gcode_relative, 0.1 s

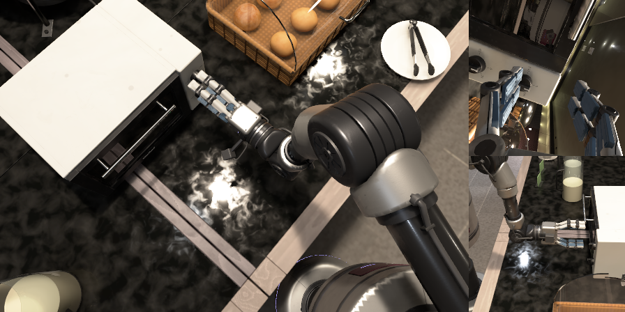R 586 367 216, 71 71 -3, -9 13 99, 77. Camera 217 311 930, 27 -1 -96, -6 -100 -1

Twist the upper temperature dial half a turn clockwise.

G91 G1 X9.2 Y0.1 Z-9.5 A-0.2 B-0.7 C-0.1 S47.1
